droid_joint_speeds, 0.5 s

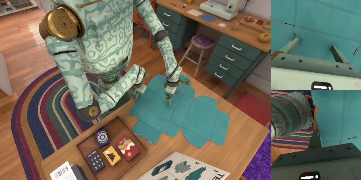R joints 39 27 -83 115 73 -111 30, 263 -72 16, -1 1 -100, 100 0 -1, 0. L joints 41 10 -62 81 59 -103 89, 460 37 17, 19 0 -98, 0 -100 0, 110. Torso joints 391. Base. Camera 523 -515 746, -31 52 -79, 86 51 0

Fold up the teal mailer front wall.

[0.00, -0.01, 0.01, -0.06, -0.02, 0.05, -0.06, 1.00, 0.00, -0.02, -0.01, -0.06, -0.03, 0.06, -0.04, 0.00, -0.001, 0.000, 0.000, 0.000]
